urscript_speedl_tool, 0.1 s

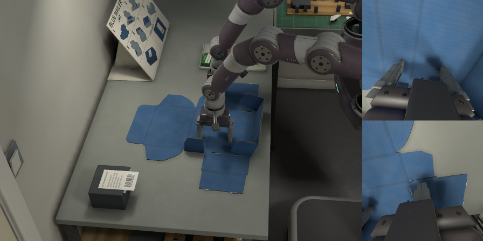R 61 1291 1493, 0 100 -1, 20 1 98, 0. L 32 1306 1298, 0 100 0, 98 0 -19, 93. Base. Camera 1321, -5 68 73, 100 7 0

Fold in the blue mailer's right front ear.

speedl(in_tool([0.146, 0.148, 0.018, 0.00, 0.00, 0.00]), a=5) # right
rq_move(241) # right
speedl(in_tool([0.000, 0.000, 0.000, 0.00, 0.00, 0.00]), a=5) # left
rq_move(1) # left
set_base([0.000, 0.000, 0.00])
